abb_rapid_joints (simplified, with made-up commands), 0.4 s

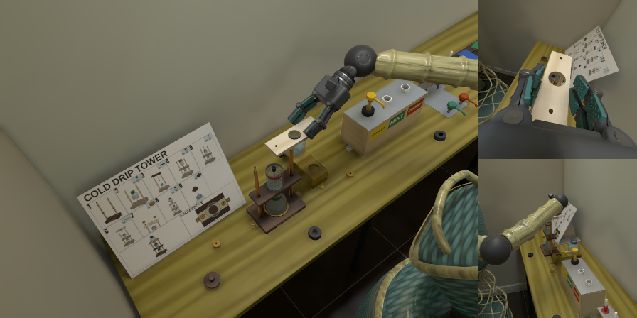R joints 109 48 88 108 150 56 -55, 639 9 1100, -21 83 -51, 97 24 0, 54. Torso joints 482. Camera -29 366 1885, 62 -14 -77, -35 -93 -10
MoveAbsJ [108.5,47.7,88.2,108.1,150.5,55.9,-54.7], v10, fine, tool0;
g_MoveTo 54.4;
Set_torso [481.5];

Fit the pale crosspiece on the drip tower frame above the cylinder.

MoveAbsJ [108.4,42.9,87.5,110.0,148.9,49.8,-51.4], v200, fine, tool0;
g_MoveTo 44.7;
